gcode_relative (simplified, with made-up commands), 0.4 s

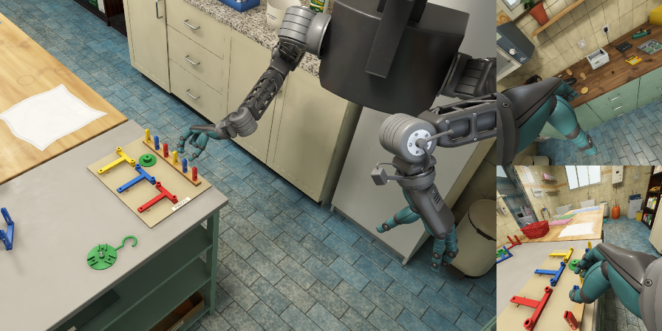R 266 -492 100, 65 -26 -72, -35 -94 2, 34, tips 15 21 124, 24 69 126, 6 71 125, -10 40 66. L 590 191 466, 5 -9 -99, -24 -97 7, 96, tips 15 12 123, 21 -106 124, 4 -106 125, -13 -107 122. Base. Camera 1172 71 1149, -65 -25 -72, -43 90 8

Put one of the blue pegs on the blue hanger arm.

T1 G91 G1 X0.0 Y0.0 Z0.0 A0.0 B0.0 C0.0 S21.1
T1 M100 (thumb) 0.0 3.3 -0.4
T1 M100 (index) 0.0 -4.5 -0.5
T1 M100 (middle) 0.0 -2.2 -0.5
T1 M100 (ring) 0.0 0.6 -1.3
